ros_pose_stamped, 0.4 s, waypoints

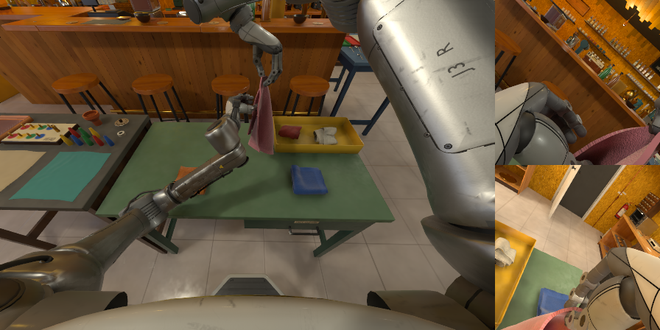R 679 -61 1187, -2 -7 -100, -31 -95 7, 0, tips 17 43 134, 25 58 135, 6 58 135, -11 53 132. L 702 -23 1093, 60 -78 -18, -79 -61 -1, 30, tips 15 -28 134, 24 -73 135, 6 -74 135, -11 -74 131. Base. Head 0 50. Camera 134 1 1415, 64 0 -77, 0 -100 0
right_pose: {position: {x: 0.6792, y: -0.0613, z: 1.1866}, orientation: {x: 0.987, y: -0.155, z: -0.007, w: 0.035}}
right_gripper: {position: 0.0000}
right_thumb: {thumb_x: 0.0174, thumb_y: 0.0433, thumb_z: 0.1335}
right_index: {index_x: 0.0250, index_y: 0.0575, index_z: 0.1353}
right_middle: {middle_x: 0.0062, middle_y: 0.0580, middle_z: 0.1345}
right_ring: {ring_x: -0.0111, ring_y: 0.0529, ring_z: 0.1317}
left_pose: {position: {x: 0.7022, y: -0.0235, z: 1.0927}, orientation: {x: 0.688, y: -0.339, z: 0.577, w: 0.280}}
left_gripper: {position: 0.0296}
left_thumb: {thumb_x: 0.0148, thumb_y: -0.0278, thumb_z: 0.1342}
left_index: {index_x: 0.0245, index_y: -0.0732, index_z: 0.1351}
left_middle: {middle_x: 0.0064, middle_y: -0.0740, middle_z: 0.1353}
left_ring: {ring_x: -0.0110, ring_y: -0.0741, ring_z: 0.1313}
base: {forward: 0.0000, left: 0.0000, turn_left: 0.000}
head: {pan: -0.002, tilt: 0.871}

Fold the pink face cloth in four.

right_pose: {position: {x: 0.6791, y: -0.0611, z: 1.1866}, orientation: {x: 0.987, y: -0.155, z: -0.007, w: 0.035}}
right_thumb: {thumb_x: 0.0182, thumb_y: 0.0573, thumb_z: 0.1277}
right_index: {index_x: 0.0228, index_y: 0.0475, index_z: 0.1312}
right_middle: {middle_x: 0.0061, middle_y: 0.0553, middle_z: 0.1332}
left_pose: {position: {x: 0.7022, y: -0.0235, z: 1.0927}, orientation: {x: 0.688, y: -0.335, z: 0.580, w: 0.279}}
left_gripper: {position: 0.0293}
left_thumb: {thumb_x: 0.0147, thumb_y: -0.0279, thumb_z: 0.1342}
left_index: {index_x: 0.0245, index_y: -0.0745, index_z: 0.1352}
left_middle: {middle_x: 0.0065, middle_y: -0.0753, middle_z: 0.1353}
base: {forward: -0.0003, left: -0.0001, turn_left: 0.000}
